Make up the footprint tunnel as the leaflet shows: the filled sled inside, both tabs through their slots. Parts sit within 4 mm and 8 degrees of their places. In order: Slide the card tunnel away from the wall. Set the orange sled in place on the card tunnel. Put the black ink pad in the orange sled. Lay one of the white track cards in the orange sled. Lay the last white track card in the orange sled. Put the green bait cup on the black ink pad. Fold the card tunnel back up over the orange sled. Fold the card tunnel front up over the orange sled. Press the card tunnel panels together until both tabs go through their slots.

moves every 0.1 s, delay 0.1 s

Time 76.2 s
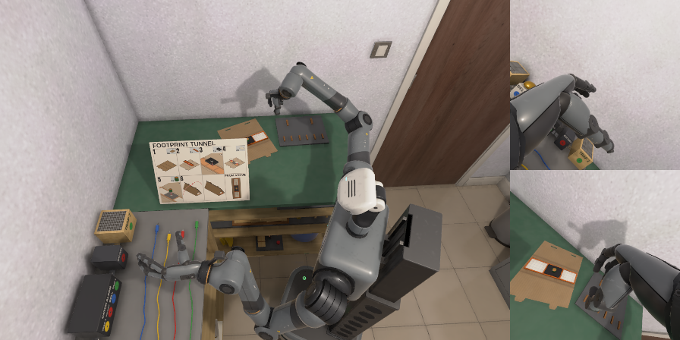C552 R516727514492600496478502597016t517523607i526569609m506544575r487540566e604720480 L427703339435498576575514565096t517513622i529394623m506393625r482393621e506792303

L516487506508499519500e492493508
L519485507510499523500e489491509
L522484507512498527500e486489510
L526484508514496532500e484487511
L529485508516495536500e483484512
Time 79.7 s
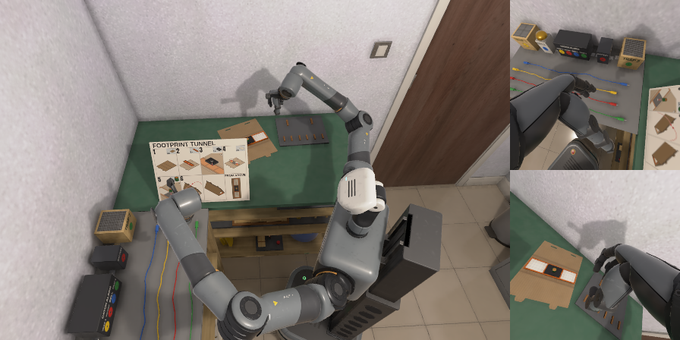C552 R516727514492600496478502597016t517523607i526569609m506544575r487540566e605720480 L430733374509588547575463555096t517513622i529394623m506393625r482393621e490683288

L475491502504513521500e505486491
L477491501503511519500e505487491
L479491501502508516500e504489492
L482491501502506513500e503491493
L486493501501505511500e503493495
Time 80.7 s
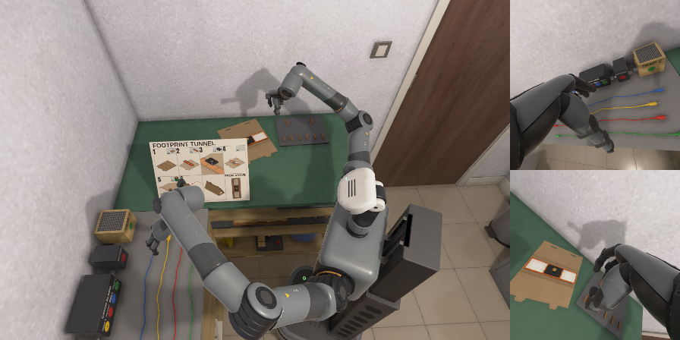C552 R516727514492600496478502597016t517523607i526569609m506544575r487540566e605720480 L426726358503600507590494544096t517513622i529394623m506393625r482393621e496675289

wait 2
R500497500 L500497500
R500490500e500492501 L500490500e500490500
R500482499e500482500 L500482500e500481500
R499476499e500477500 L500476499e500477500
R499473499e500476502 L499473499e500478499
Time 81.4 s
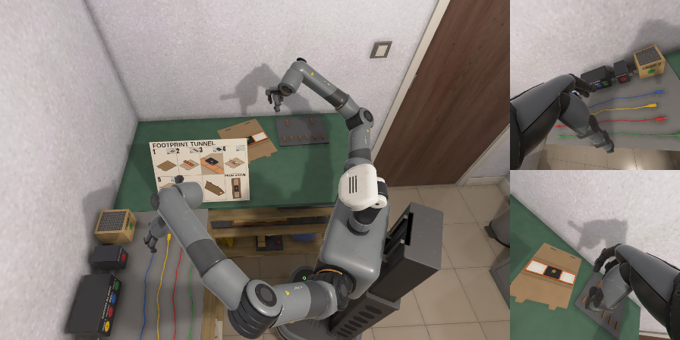C552 R516720514492600496478502597016t517523607i526569609m506544575r487540566e604713480 L426719358503600507590494544096t517513622i529394623m506393625r482393621e496668289

R500475500e500478502 L499475500e500479499
R500479501e500480501 L500479500e500480500
R500481501e500480500 L500481500e500480500
R500483500e500481499 L500484500e500480500
R500489499e500485497 L500489500e500483501
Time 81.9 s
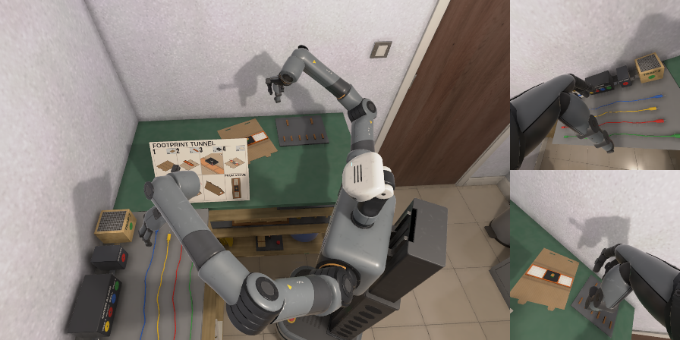C552 R516708514492600496478502597016t517523607i526569609m506544575r487540566e604702480 L426707358503600508590494544096t517513622i529394623m506393625r482393621e497657289

hold
L500500500
hold
hold
hold
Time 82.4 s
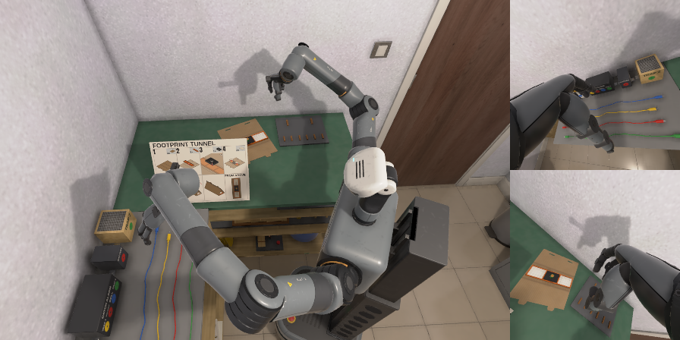C552 R516708514492600496478502597016t517523607i526569609m506544575r487540566e605700480 L426707358503600507590494544096t517513622i529394623m506393625r482393621e496655289

B500500502
B502500507
B505500517
B508500528
R499500503 L498501502 B510500537
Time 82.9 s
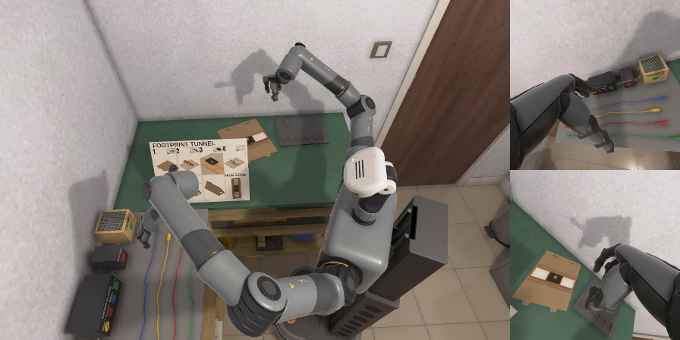C552 R508707512492600495474502596016t517523607i526569609m506544575r487540566e597700482 L424706352502600507588495547096t517513622i529394623m506393625r482393621e497655286

R498500503 L497501502 B513501545
R498500502500499500500 B515501552
B517501558
L499500500500499500500 B518501564
B520501570
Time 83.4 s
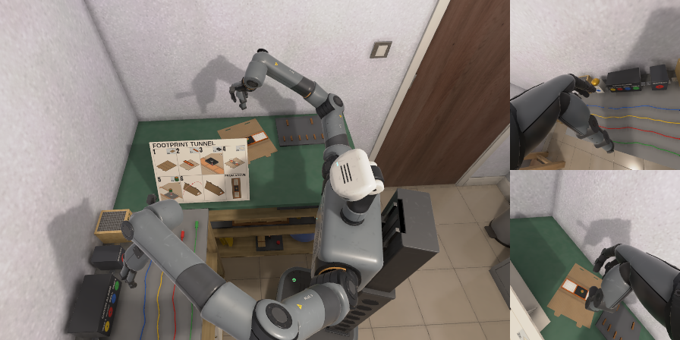C552 R469708495493600493454503589016t517523607i526569609m506544575r487540566e562700484 L419706321501600508576494565096t517513622i529394623m506393625r482393621e504655272

R498499501 B521502575
B522502578
L498500500 B523502580
B524502580
B524502581
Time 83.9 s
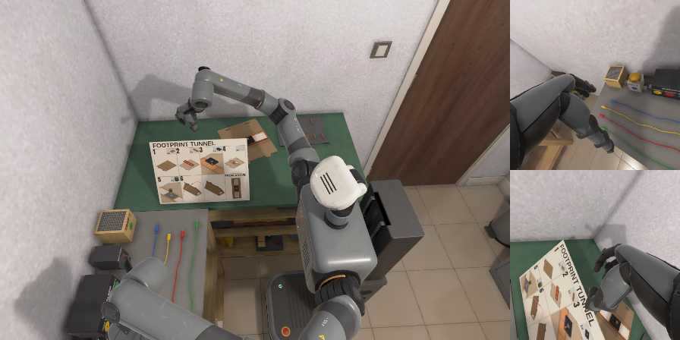C552 R419707457495600492430503571016t517523607i526569609m506544575r487540566e512700474 L424706276498600508553494584096t517513622i529394623m506393625r482393621e520655254

B523502580
B522502577
B522502573
B521502569
B519502564
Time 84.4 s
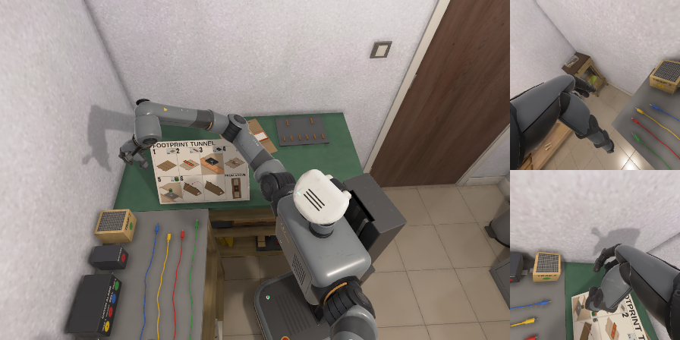C552 R384707407498600491412503548016t517523607i526569609m506544575r487540566e468700451 L440706235496600507527494596096t517513622i529394623m506393625r482393621e539655242

B517501558
R500499498 B515501551
L501499499 B513501545
R501500498 B510501538
B508501528
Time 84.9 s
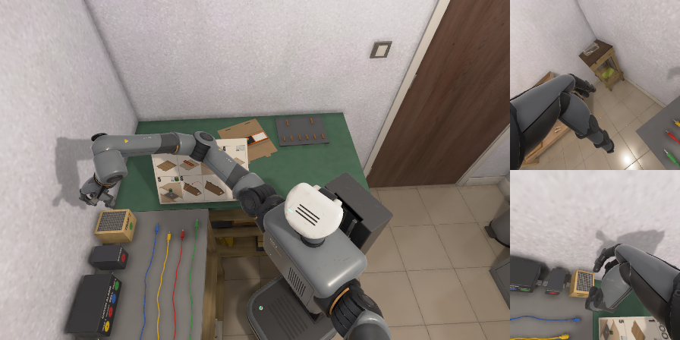C552 R370707370500600491405503530016t517523607i526569609m506544575r487540566e444700429 L457707212495600506508494600096t517513622i529394623m506393625r482393621e552655238

R501500498 B506501519
L501499499 B503501510
R501499498 L502499499 B501501501
R501499498 B501501491
B502501481
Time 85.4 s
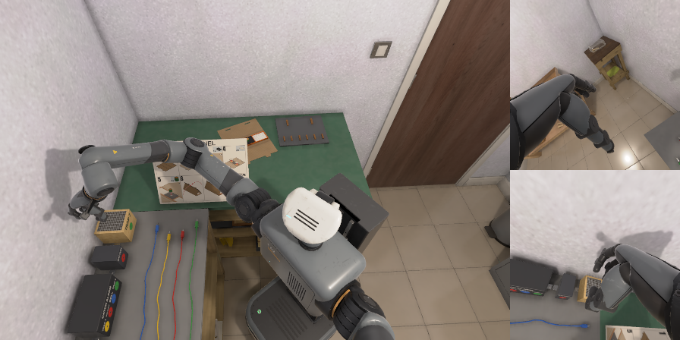C552 R368707365500600491404502528016t517523607i526569609m506544575r487540566e440700425 L459706209495600506505494600096t517513622i529394623m506393625r482393621e554655237

L500500500500501500500 B503501471
R502501499500501500500 L502501501 B504501462
B505500453
B507500445
L501499499 B508500438
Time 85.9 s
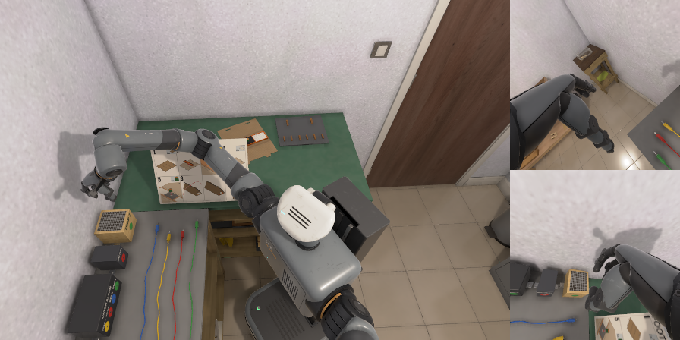C552 R371707390498600491409502542016t517523607i526569609m506544575r487540566e452700439 L438707222495600507521494598096t517513622i529394623m506393625r482393621e535655235

B508500432
R500500499 L501500500 B509500425
R501499498 B510500421
B510500418
B510500416
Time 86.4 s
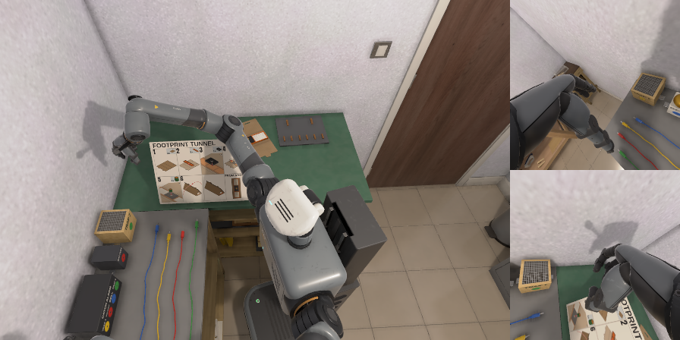C552 R385707433496600492424502565016t517523607i526569609m506544575r487540566e476700458 L404707253498600508546494588096t517513622i529394623m506393625r482393621e502655240

B510500415
B510500416
B510500418
B510500421
B510500425
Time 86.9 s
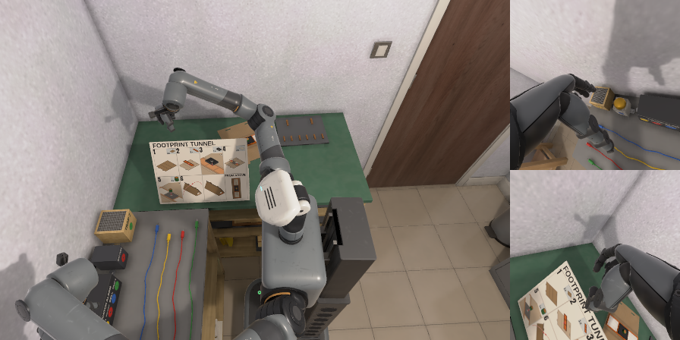C552 R413707474494600493447502585016t517523607i526569609m506544575r487540566e508700470 L378707296500600508570494571096t517513622i529394623m506393625r482393621e468655255

B509500430
R499500500 B508500436
B507500443
B506500452
R499499500 B505500462
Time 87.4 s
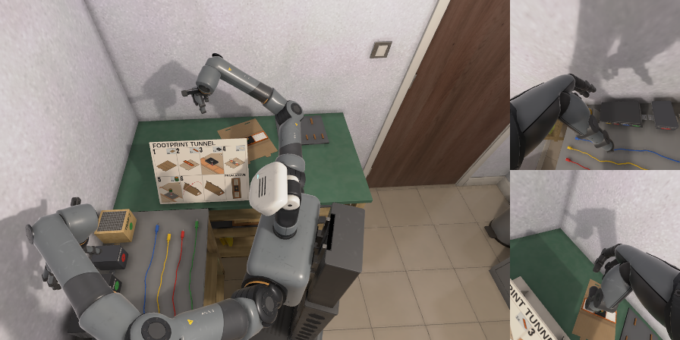C552 R442707498492600495467503594016t517523607i526569609m506544575r487540566e533700473 L368707333502600508585494553096t517513622i529394623m506393625r482393621e446655272

L498500500 B504500472
R498500501 B503501482
R498500501 L497500500 B502501492
R498499501 B501501498
B500501500
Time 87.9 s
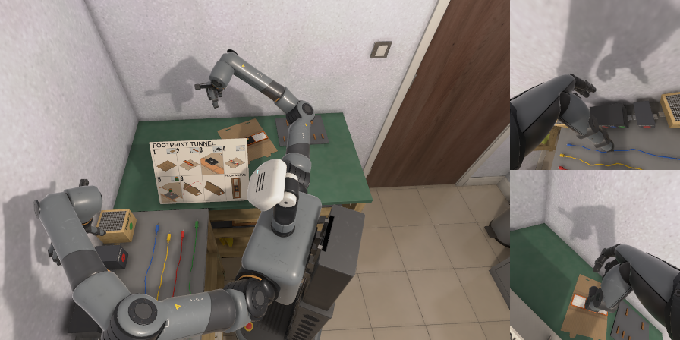C552 R450707503492600495473502596016t517523607i526569609m506544575r487540566e540700473 L367707343502600508588494548096t517513622i529394623m506393625r482393621e440655277

B500501498
B501501496
B501501494
B501501492
B501501491
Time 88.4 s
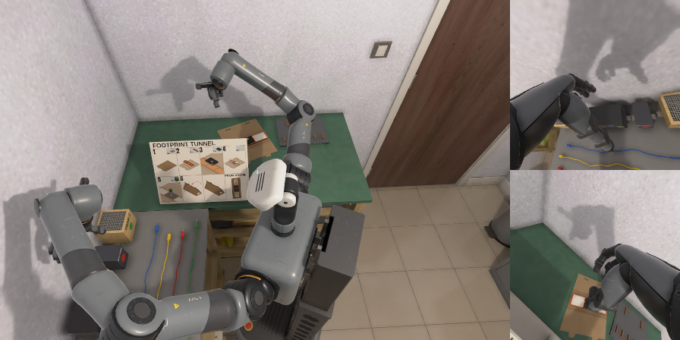C552 R452707504492600495475502597016t517523607i526569609m506544575r487540566e542700473 L366707345502600508588494546096t517513622i529394623m506393625r482393621e439655279

B501501490
B501501488
B502501487
B502501487
L500500500 B502501486
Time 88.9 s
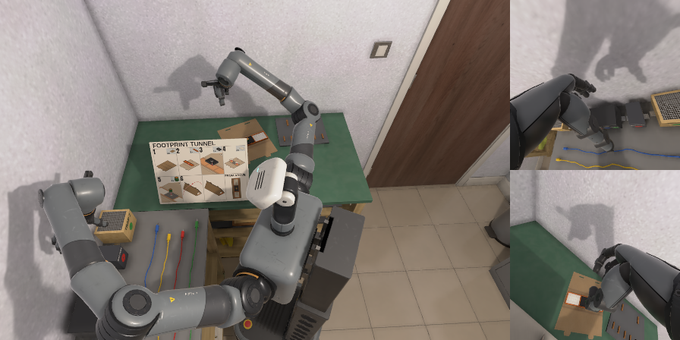C552 R459707508492600496479502598016t517523607i526569609m506544575r487540566e547700473 L366706352503600508590494542096t517513622i529394623m506393625r482393621e436655283

B502501484
B502501484
B502501483
B502501483
B502501483
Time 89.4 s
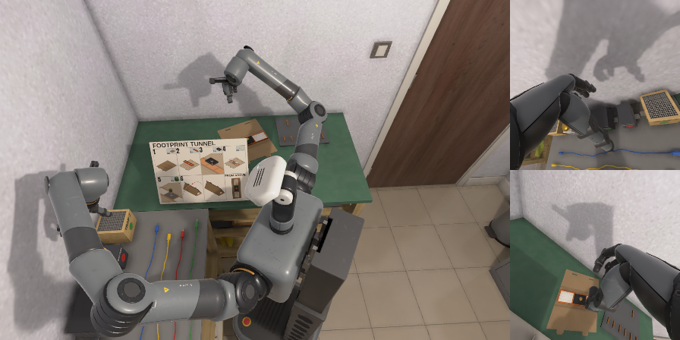C552 R468707512491600496485502599016t517523607i526569609m506544575r487540566e553700472 L366706363503600507593494537096t517513622i529394623m506393625r482393621e431655289

B502501482
R500500500 B503501482
B503501482
B502501482
B502501482
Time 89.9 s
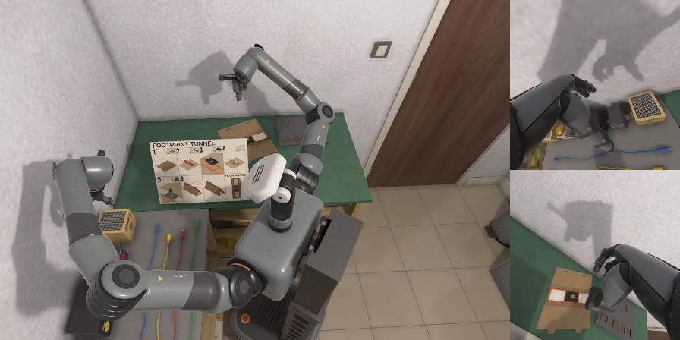C552 R478707516491600497492502600016t517523607i526569609m506544575r487540566e561700470 L366707374504600507595494530096t517513622i529394623m506393625r482393621e427655296

B502501483
B502501484
B502501484
B502501485
B502501485
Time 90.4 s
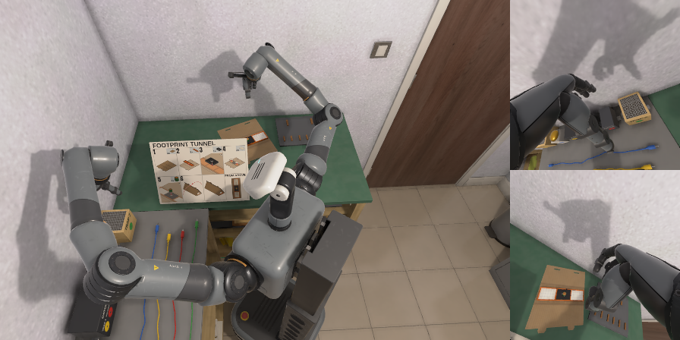C552 R488707519491600497498502600016t517523607i526569609m506544575r487540566e568700468 L368706384504600507597494524096t517513622i529394623m506393625r482393621e423655303

B502501486
B502501487
B501501488
B501501489
B501501491
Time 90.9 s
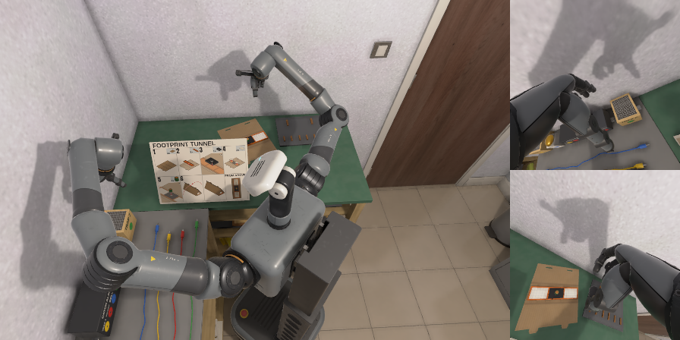C552 R496707521491600498503502600016t517523607i526569609m506544575r487540566e573700466 L369706393504600507598494520096t517513622i529394623m506393625r482393621e420655308

B501501493
B501501494
B501501495
B501501496
B500501497
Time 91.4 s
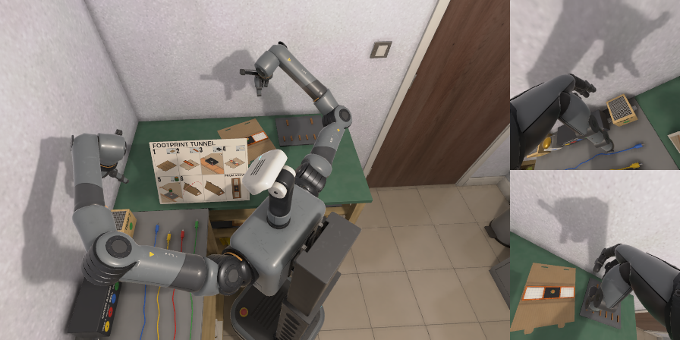C552 R500707522491600498505502600016t517523607i526569609m506544575r487540566e575700466 L370706396505600507598494517096t517513622i529394623m506393625r482393621e419655311

hold
hold
hold
hold
hold
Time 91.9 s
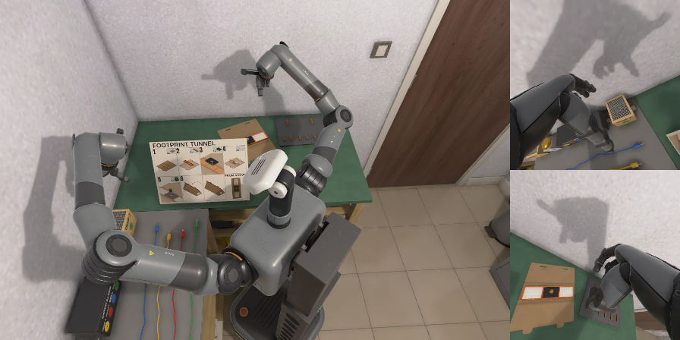C552 R500707522491600498506502600016t517523607i526569609m506544575r487540566e576700465 L370706397505600507598494517096t517513622i529394623m506393625r482393621e419655311

hold
hold
B500500500
hold
hold
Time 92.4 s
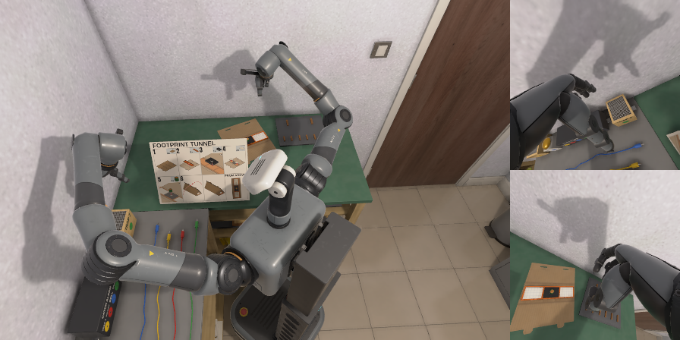C552 R500707522491600498505502600016t517523607i526569609m506544575r487540566e576700466 L370706397505600507598494517096t517513622i529394623m506393625r482393621e419655311

hold
hold
hold
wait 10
B500500494
B500500481
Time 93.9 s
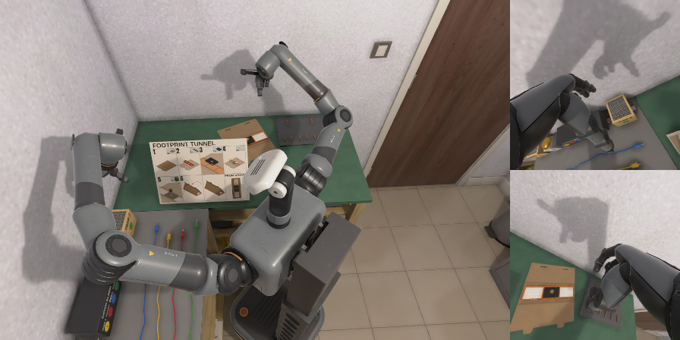C552 R501707522491600498506502600016t517523607i526569609m506544575r487540566e576700465 L370706397505600507598494517096t517513622i529394623m506393625r482393621e419655312

R501500499 L501500500 B500500463
B500500447
R503501498 L504499499 B500500437
R503500498 B500500433
L501499499 B501500433
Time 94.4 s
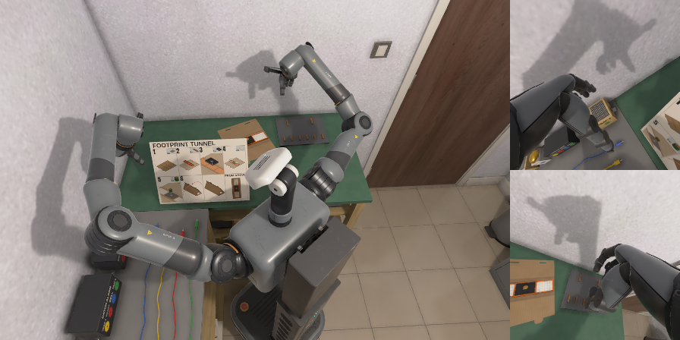C552 R536708524491600500525503597016t517523607i526569609m506544575r487540566e599700452 L383707426506600505600494497096t517513622i529394623m506393625r482393621e414655333

R499499499 B501500437
B501500445
B500500458
R499499501 L498500500 B501500475
R498499501 B501500490
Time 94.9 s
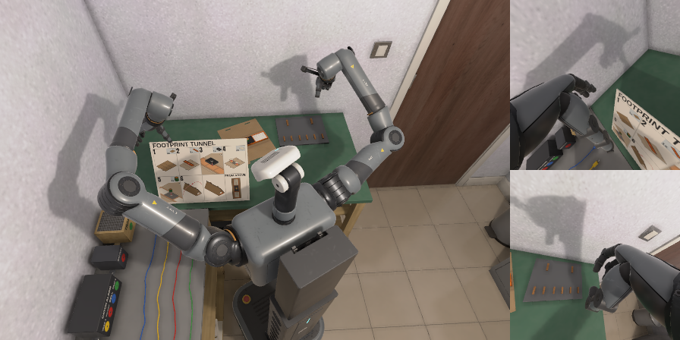C552 R569707518490600502542503591016t517523607i526569609m506544575r487540566e617700436 L401706451506600504598495479096t517513622i529394623m506393625r482393621e414655353

R496500502 L496501501 B501500494
B502500484
R500499500 L500500500 B503500470
R503500498 B504500455
L505499499 B504500445
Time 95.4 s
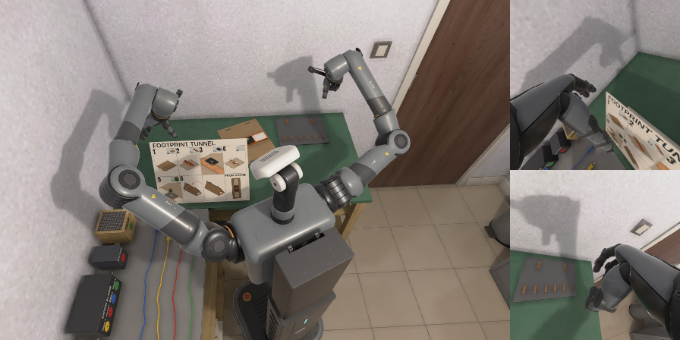C552 R580707514491600502549502587016t517523607i526569609m506544575r487540566e623700430 L407707460507600504596494471096t517513622i529394623m506393625r482393621e414655362

R503501498 B505500438
B506500432
L499500500 B506500426
L500500500 B506500422
R501500499 B507500420
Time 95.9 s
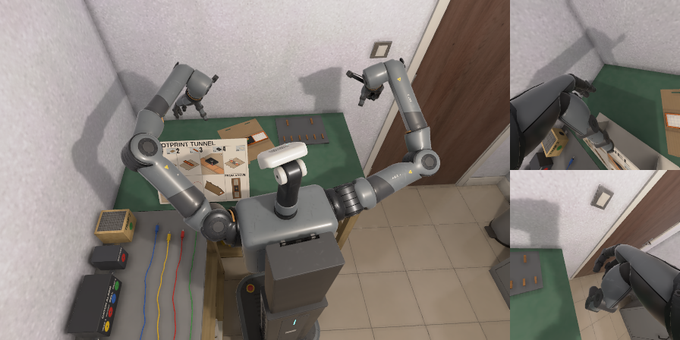C552 R620707497492600505570502572016t517523607i526569609m506544575r487540566e640700404 L440707489508600502585494448096t517513622i529394623m506393625r482393621e421655392

B507500420
B507500421
B506500426
B506500433
B506500441
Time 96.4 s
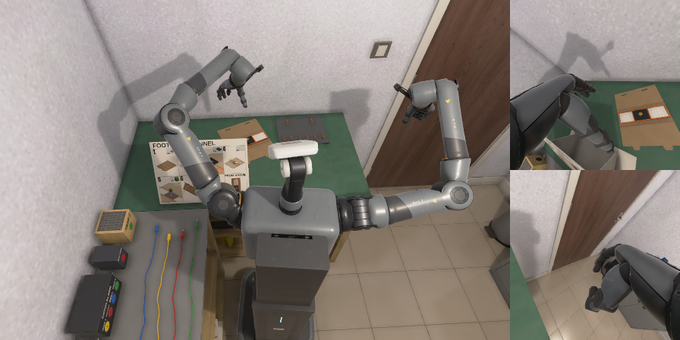C552 R658707467493600507587503550016t517523607i526569609m506544575r487540566e650700372 L482706509508600500568494427096t517513622i529394623m506393625r482393621e436655422

B505500450
R499500501 B504500460
L498500500 B503500472
R498499501 B502500485
L497500499
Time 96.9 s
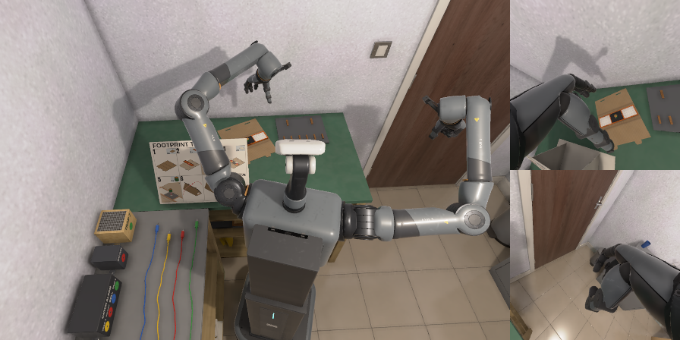C552 R672707449494600508593503537016t517523607i526569609m506544575r487540566e652700356 L504706514508600499557495418096t517513622i529394623m506393625r482393621e446655434

hold
L498500500
hold
hold
R500500500
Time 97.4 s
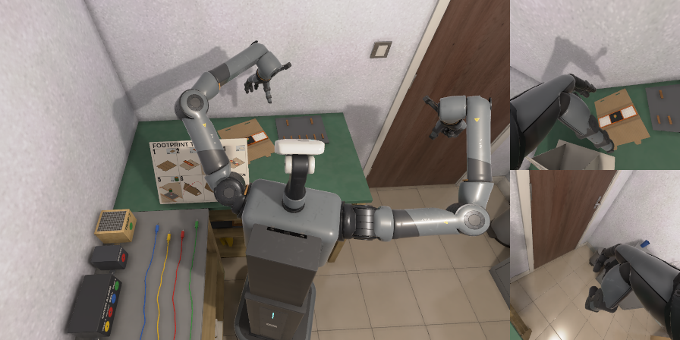C552 R672707450494600507593502537016t517523607i526569609m506544575r487540566e652700357 L502706514508600499557494418096t517513622i529394623m506393625r482393621e446655434

hold
hold
hold
hold
hold
Lm500513500r500505501
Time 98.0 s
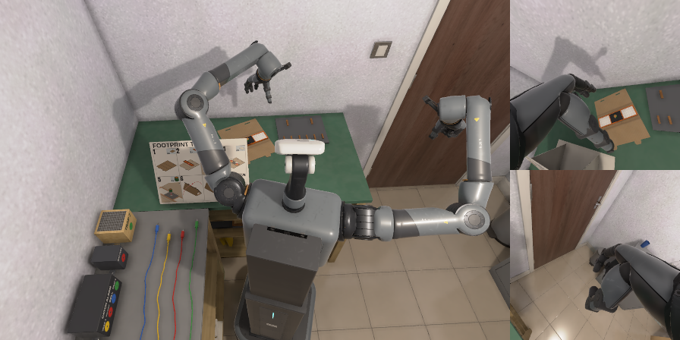C552 R671707450494600507593502537016t517523607i526569609m506544575r487540566e652700357 L502706514508600499557494418096t517513622i529394623m506393625r482393621e446655434

Lm500539491r502527499
Li500501500m500556469r505559478
Lm500545455r504558453
Lm500522462r502533450
hold
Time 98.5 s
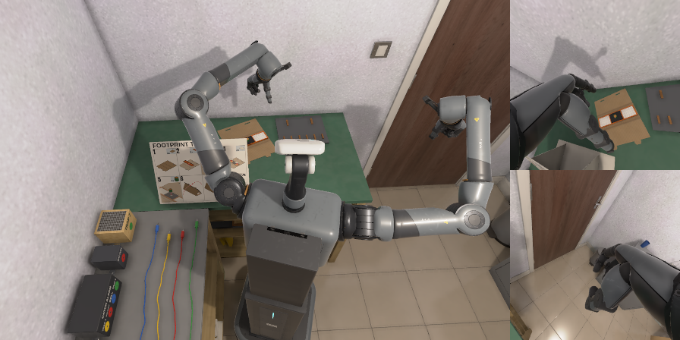C552 R671707450494600507593502537016t517523607i526569609m506544575r487540566e652700357 L502706514508600499557494418071t517513622i529395624m506455581r487460578e446655434

Lr500500490
Lr500500497
L498503502t500496501i499509501
L493512507t500490502i499515502
L487524513t500490501i499515497
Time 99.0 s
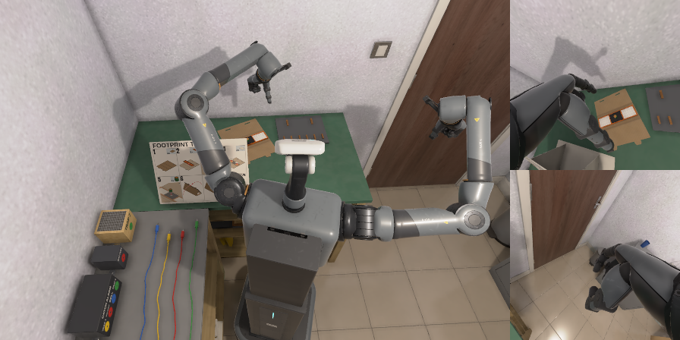C552 R671707450494600508593502537016t517523607i526569609m506544575r487540566e652700357 L501709516508600499557495418062t517508623i528404625m506457575r487460567e445656435

L480536520t500489500i499513491
L476545526t500489495i499512485
L474548527t500487488i500504493
L474549527t500489485i500503493e493524515
L474549527501501500500t500492498i500504499m500500499r500500499e495525515
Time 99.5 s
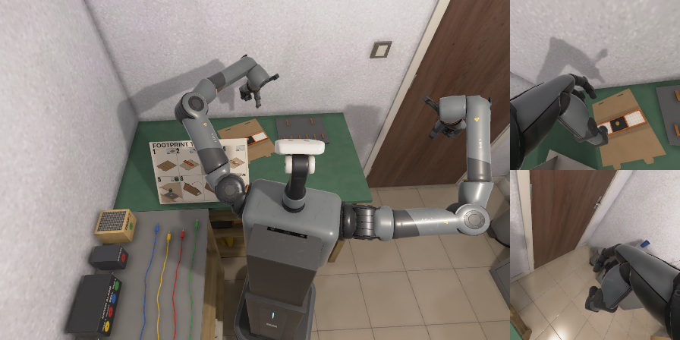C552 R671707450494600507593502537016t517523607i526569609m506544575r487540566e652700357 L489732529508600498557494418033t517488613i527420612m506457575r487460567e443666442

L474550527t500503503i500500499e499523515
L474550526t500499498i500499500e502523516
L475550526t501492495i500506497m500500499r500499499e504525516
L476550526t501484494i499514495m500500497r500500497e506528517
L476550526t500501497i500499500m500500501r500500501e507531517
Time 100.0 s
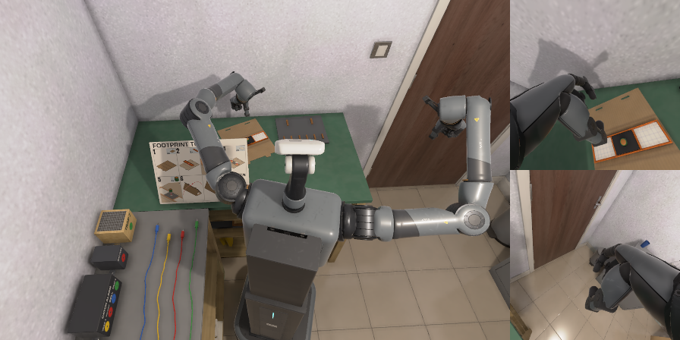C552 R671707450494600508593502537016t517523607i526569609m506544575r487540566e652700357 L476760544508600498556494417020t518479610i526429608m506456573r487460565e445680451

L476550526e509534517
L477550525i501492501
L479549523501501500500i500497500
L483544518
L490533510
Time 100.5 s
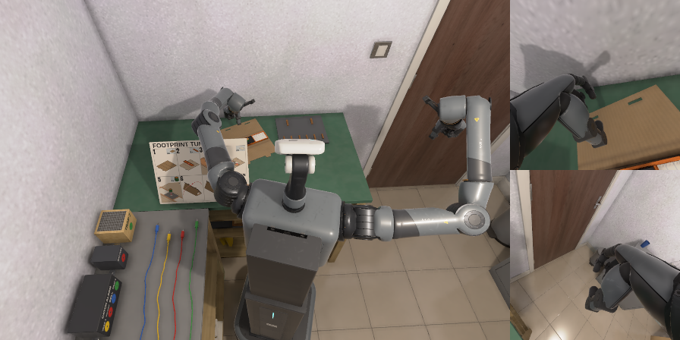C552 R671707450494600507593502537016t517523607i526569609m506544575r487540566e652700357 L464787557508600498555494417029t517485608i527422609m506457575r487460567e450701458

L497521504
L500509501
hold
hold
hold
hold
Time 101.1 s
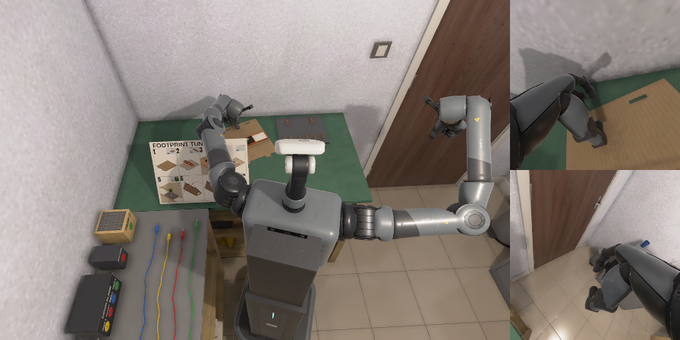C552 R671707450494600507593502537016t517523607i526569609m506544575r487540566e652700357 L464793558508600499555494417030t517485608i527422609m506457575r487460567e452706459

hold
R499500501
R496502504502500502500
R491506510504500505500e500502502
R486509516507500509500e501505504
R480510521509501513500e501507505
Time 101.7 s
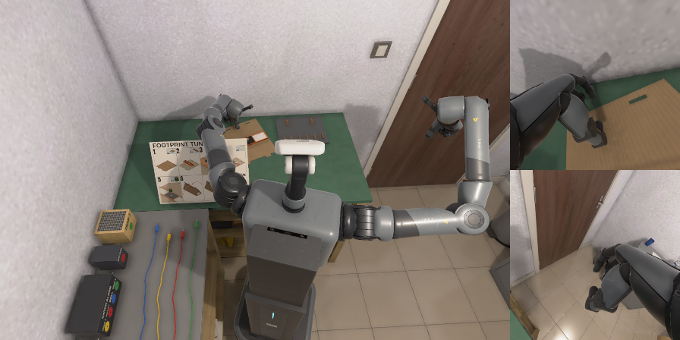C552 R668709454487598514592507538016t517523607i526569609m506544575r487540566e652701358 L464792558508600499555494417030t517485608i527422609m506457575r487460567e452706459

R473513526511501516500e501508507
R467513530512502520500e501510509
R460512533513503525500e501512509
R454510534513505530500e500512513
R448507536512507536500e500515513
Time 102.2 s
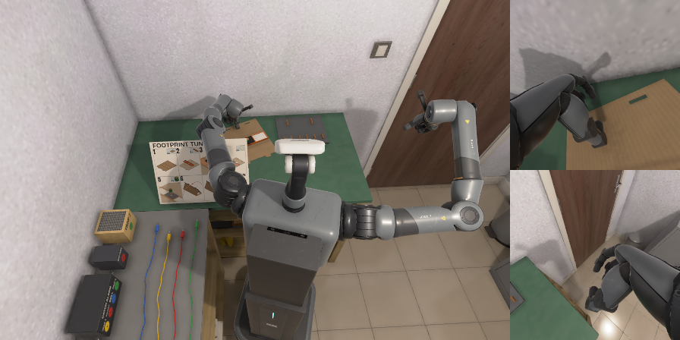C552 R647716472452580537586535537016t517523607i526569609m506544575r487540566e653706364 L464792558508600499555494417030t517485608i527422609m506457575r487460567e452706459

R444503536511509541500e500516516
R441498535508511545500e499513516
R441494534504512550500e497516520
R443489533499514554500e496516520
R447489532493515557500e494516523
